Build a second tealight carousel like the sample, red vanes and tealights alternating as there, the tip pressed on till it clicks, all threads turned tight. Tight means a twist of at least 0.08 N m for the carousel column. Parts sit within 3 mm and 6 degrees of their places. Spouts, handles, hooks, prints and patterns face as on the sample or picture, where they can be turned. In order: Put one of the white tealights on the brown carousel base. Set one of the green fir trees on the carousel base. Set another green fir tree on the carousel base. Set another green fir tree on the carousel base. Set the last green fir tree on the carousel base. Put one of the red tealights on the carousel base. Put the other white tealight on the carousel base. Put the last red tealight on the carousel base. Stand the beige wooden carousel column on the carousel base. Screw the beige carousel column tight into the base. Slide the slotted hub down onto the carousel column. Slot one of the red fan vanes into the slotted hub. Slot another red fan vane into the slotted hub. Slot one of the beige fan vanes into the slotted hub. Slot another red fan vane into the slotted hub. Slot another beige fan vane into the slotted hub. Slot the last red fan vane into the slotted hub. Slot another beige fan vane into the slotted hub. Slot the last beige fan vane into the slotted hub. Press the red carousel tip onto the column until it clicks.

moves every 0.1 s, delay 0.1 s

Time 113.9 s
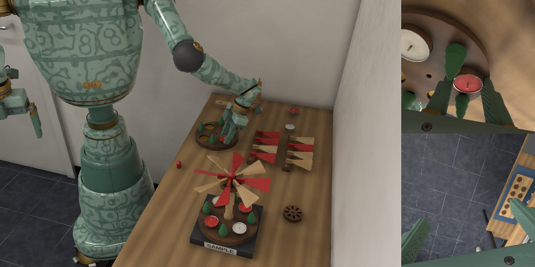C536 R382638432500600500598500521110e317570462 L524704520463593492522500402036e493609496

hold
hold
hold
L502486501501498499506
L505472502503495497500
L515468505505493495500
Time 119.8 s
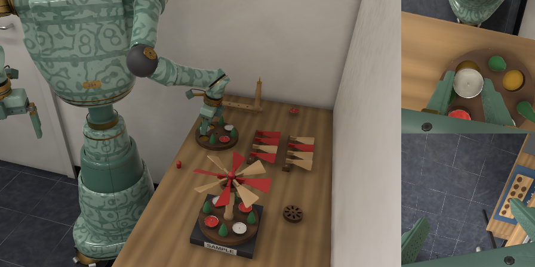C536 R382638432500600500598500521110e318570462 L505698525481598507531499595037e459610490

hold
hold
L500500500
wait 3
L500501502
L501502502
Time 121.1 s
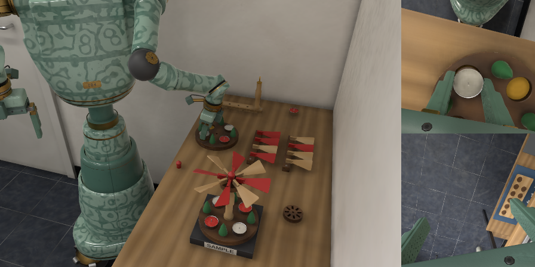C536 R382638432500600500598500521110e317570462 L505703526480598506530500595037e460614492

L500505500
L500505500
L500504500
L500500500
hold
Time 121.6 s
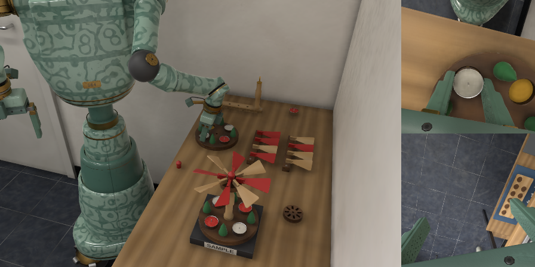C536 R382638432500600500598500521110e317570462 L505705526480598507530500596037e460615493

hold
hold
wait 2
L500500500500500500507
hold
hold
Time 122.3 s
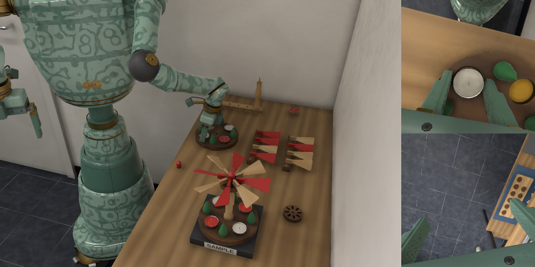C536 R382638432500600500598500521110e318570462 L505705526480598507530499596044e460615492

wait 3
L502485502500499499506
L507470504500497497500
L519465509500496495500
L532469516501495494500
L547477524501493492500
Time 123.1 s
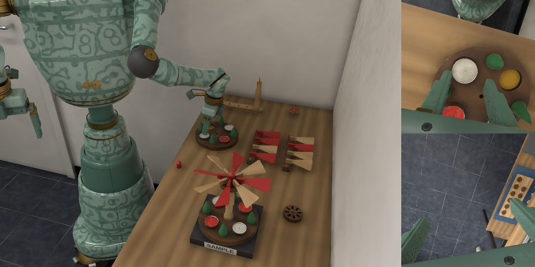C536 R382638432500600500598500521110e318570462 L508695528484599506526498596044e461611490

L556486529501493491500e544505507
L560493532501493490500e547510513
L561497532501493489500e546513518
L562500532500492489500
L562500532500492490500
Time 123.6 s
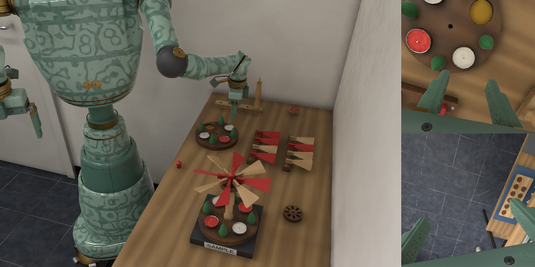C536 R382638432500600500598500521110e317571462 L540688543501600506512493599050e487615497

L562500532500493490500
L562500532499493489500
L561500531499493489500
L561500531499493489500
L561502531498493489500
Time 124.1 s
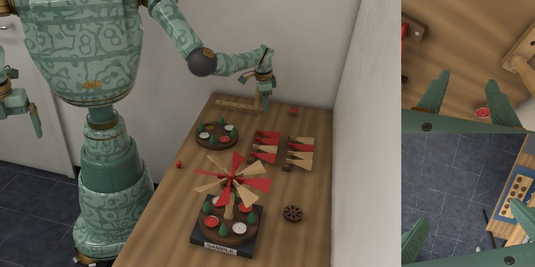C536 R382638432500600500598500521110e317571462 L572688559517598507498494600050e508620514

L560506531498492489500
L555513528498493490500
L546521524498494491500
L530526515498495492500
L515527507498497494500
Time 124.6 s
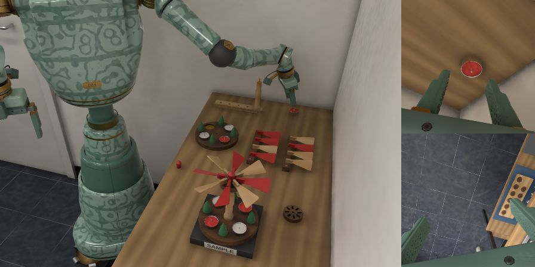C536 R382638432500600500598500521110e317571462 L598693573531595507486498599050e521622534

L505518502499498496500
hold
L499502499
hold
L499502499
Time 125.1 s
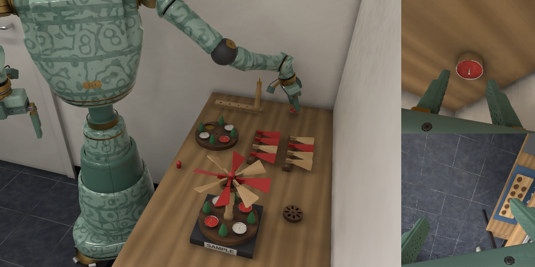C536 R382638432500600500598500521110e317571462 L603701575537593506482500598050e521625540

L499508500500501500500
L499515500
L499514500
L499510500
hold
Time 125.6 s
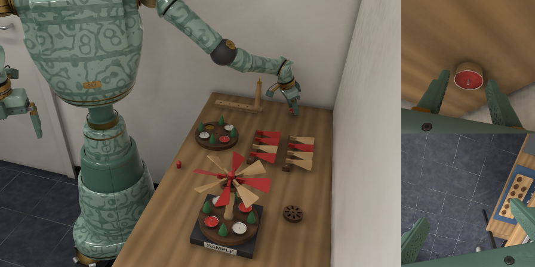C536 R382638432500600500598500521110e317571462 L602705574537593506483500599050e521626543

hold
hold
L500500500500500500484
hold
hold
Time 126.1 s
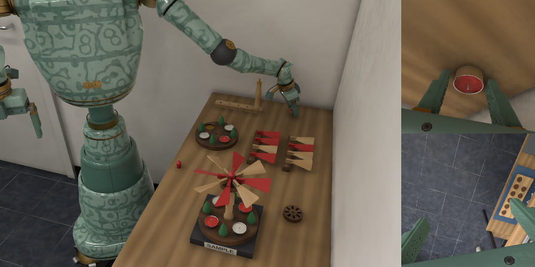C536 R382638432500600500598500521110e317571462 L602707574537593506483500599037e521626544

hold
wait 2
L499488500502506502500
L496475499503514504500
L488465496505522506500
L478462493505528508500
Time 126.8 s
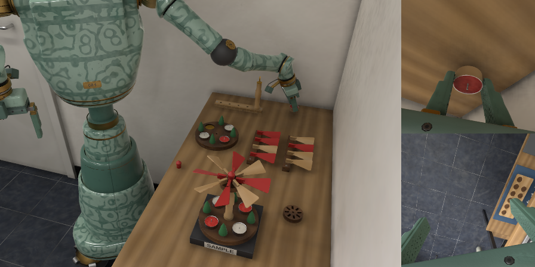C536 R383638432500600500598500521110e318571462 L601700574534594504496497600036e521625541

L467466488505532509500
L458473485505534509500
L449481482504537510500
L442486481503540510500
L438491480501542509500
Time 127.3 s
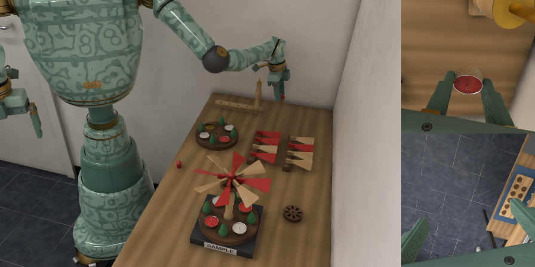C536 R382638432500600500598500521110e318570462 L580685567519598497555492583036e514625526

L437494479500543509500
L436496479498543508500
L436495479496543507500
L436495480495542507500
L437496480494542506500
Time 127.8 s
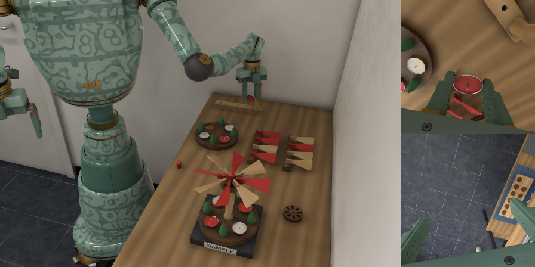C536 R382638432500600500598500521110e318570462 L548682557501599487597502522036e500625511

L438500480492541505500
L441505481491540504500
L448514484490536504500
L457522487490533503500
L469531490490530502500
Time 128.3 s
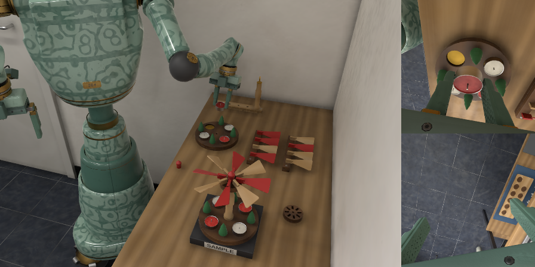C536 R382638432500600500598500521110e318570462 L518685547482596479589506454036e489619500

L479535494490527501500
L489530497493518501500
L496520499497509500500
L499510500499503500500
L499504501
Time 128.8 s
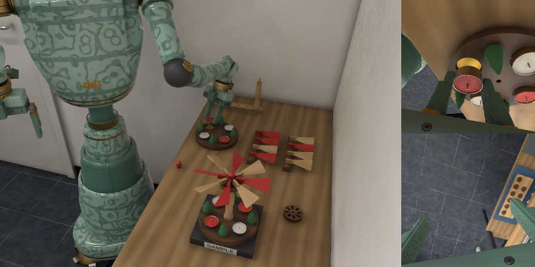C536 R382638432500600500598500521110e317571462 L511699545472593475568500427036e484626504

hold
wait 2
L500500500
L500502500
L500504500
L499505500
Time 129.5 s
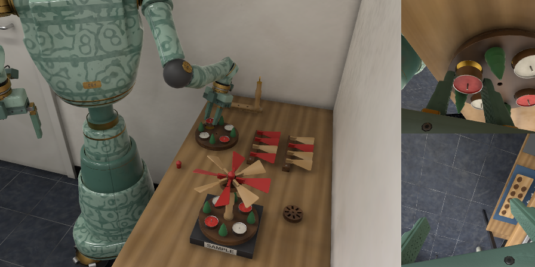C536 R382638432500600500598500521110e317571462 L511700545473593475568500427036e484627504

L499505501
L500505501
L500506500
L500506500
L500506501
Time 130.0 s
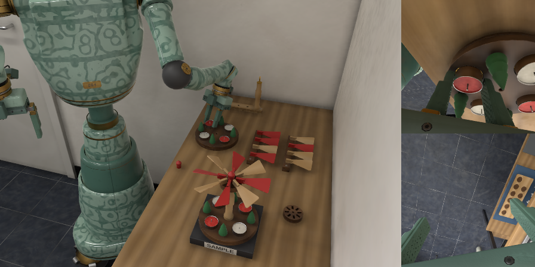C536 R382638432500600500598500521110e317570462 L511703545472593475568500427037e483628505

L500499501
hold
hold
hold
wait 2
L501500501500500500507
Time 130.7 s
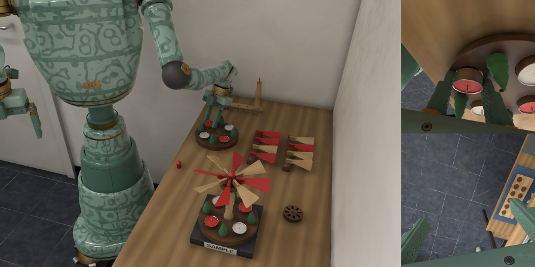C536 R382638432500600500598500521110e317571462 L511703545473593475568500427036e482629505

hold
hold
hold
hold
L501485501499506498500
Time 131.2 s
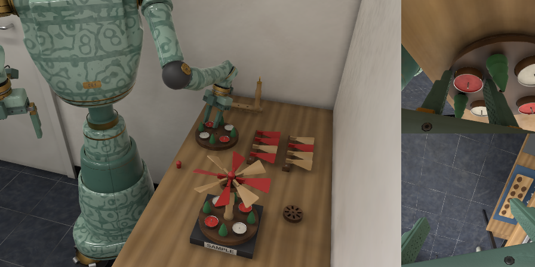C536 R382638432500600500598500521110e317571462 L511703545473593475568500427043e483629505

L503470502498512495500
L508459506497520491500
L514456510497528489500
L523455516497534488500
L531457522497536488500
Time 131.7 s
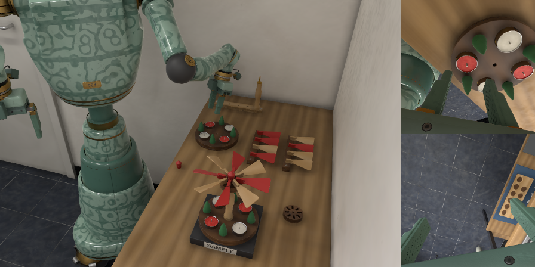C536 R382638432500600500598500521110e318571462 L515686548478595480539490409043e486621500

L538461528497538488500
L543464531498540488500
L546468533499540488500
L548471533500540489500
L547475533502540490500
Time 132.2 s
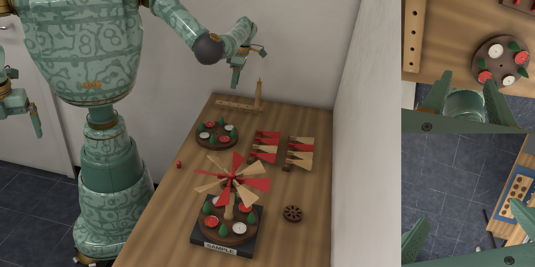C536 R382638432500600500598500521110e317571462 L537667562487598488469484406043e508607504

L545479532502538491500
L541488529502533492500
L536498524502529493500
L528512518502526494500
L520522513502523495500
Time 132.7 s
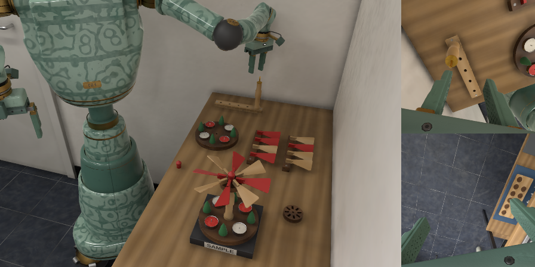C536 R382638432500600500598500521110e317571462 L558661577496600496419494442043e522600516

L511528507502519496500
L505528503502515497500
L501519500502509498500
L500507500501503499500
L499501500
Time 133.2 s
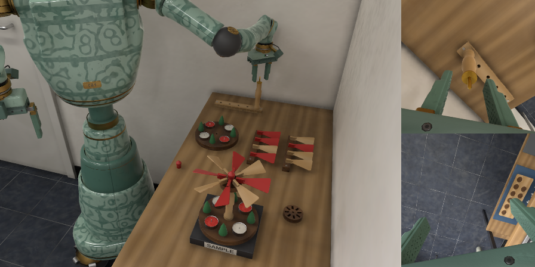C536 R382638432500600500598500521110e317571462 L563672580500600500406500466043e522608521

hold
hold
hold
L499513500
L499526499
L499532499
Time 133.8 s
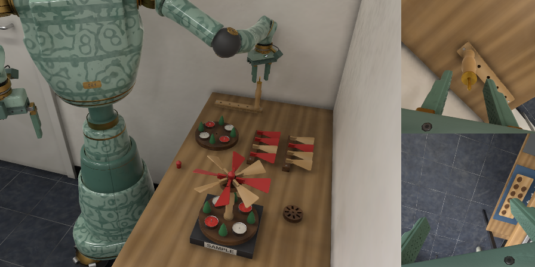C536 R382638432500600500598500521110e318570462 L562674580500600500406500466043e522609521

L499529500
L499521500
L500512500
L500505500
hold
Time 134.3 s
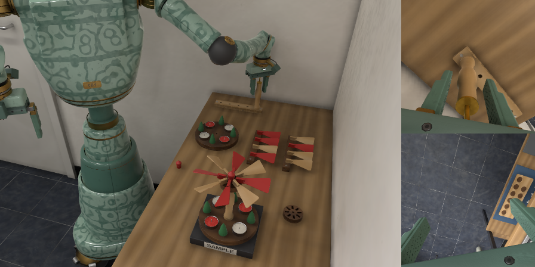C536 R382638432500600500598500521110e317571462 L562687580500600500406500466043e519617524

hold
hold
L500499500500500500470
hold
hold
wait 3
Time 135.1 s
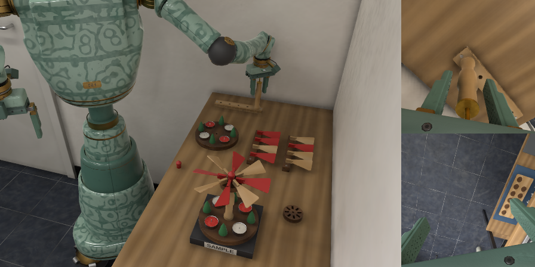C536 R382638432500600500598500521110e317571462 L562687580500600500406500466023e519617523

hold
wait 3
L500492500500497500500
L499483500500493500500
L498474499500481500500
L496468497500468500500
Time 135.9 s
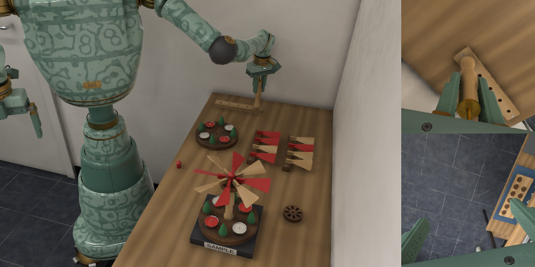C536 R382638432500600500598500521110e317571462 L562684580500600500408500461023e519615522

L492464492500458500500e498485485
L487465487499453501500e493486480
L481469481499451501500
L477475476500451501500
L474482472500451501500
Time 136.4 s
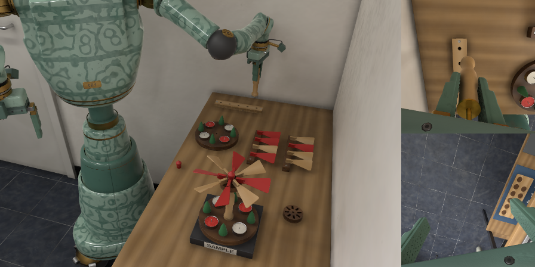C536 R382638432500600500598500521110e318570462 L556666573500600500466500406023e515606510

L471489470500451501500
L470494469499451500500
L469497469499451500500
L469499469499451501500
L469501468499451502500
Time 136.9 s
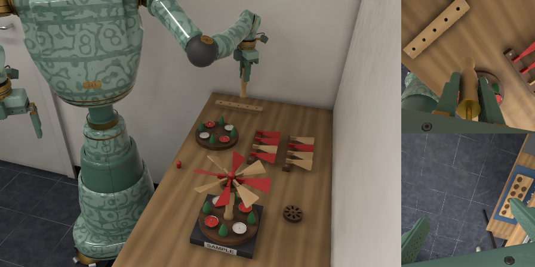C536 R382638432500600500598500521110e318570462 L542661559501600500544499410023e500608499

L470503468499451501500
L470505469500451501500
L470510470500451501500
L472514471499451501500
L475522475499451501500
